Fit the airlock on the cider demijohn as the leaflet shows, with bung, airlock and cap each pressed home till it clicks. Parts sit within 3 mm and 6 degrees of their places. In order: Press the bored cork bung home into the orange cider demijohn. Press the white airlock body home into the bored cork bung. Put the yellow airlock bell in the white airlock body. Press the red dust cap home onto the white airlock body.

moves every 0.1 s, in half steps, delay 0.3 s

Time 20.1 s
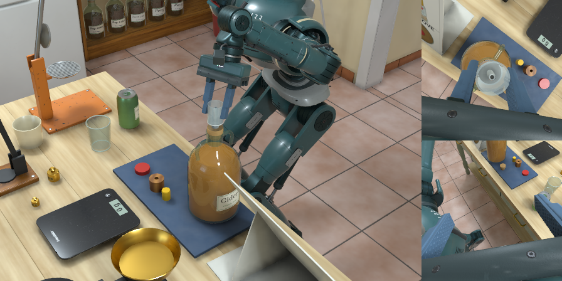C537 R491649686511557418403487478110e451677761 L504687523480591465413500550037e572679568

hold
hold
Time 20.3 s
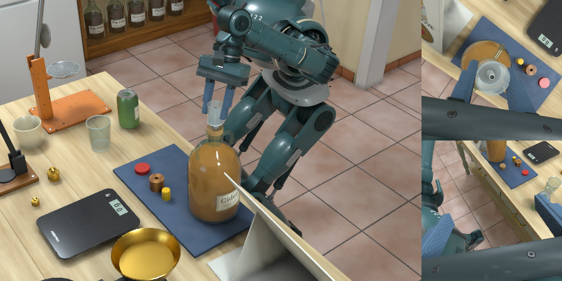C537 R491649685511557419403487478110e451677761 L504687523481592467413500550037e571678568

L500496502500500500510
hold
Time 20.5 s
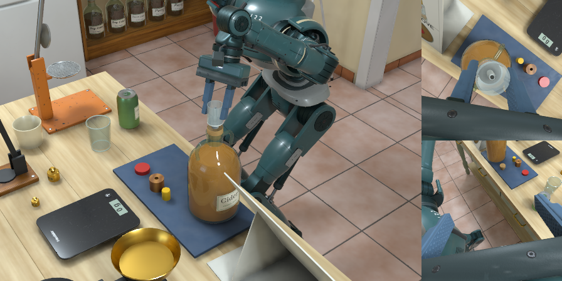C537 R491649685511557419403487478110e451677761 L504687523481592467413500550037e570678569

hold
hold
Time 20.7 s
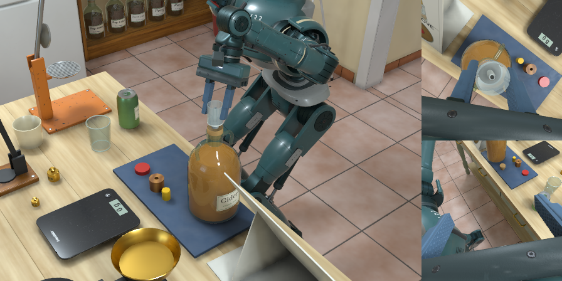C537 R491649685511557419403487478110e451677761 L504687523481592467413500550037e570678569

L503484506500498500500
L506452515500492500500
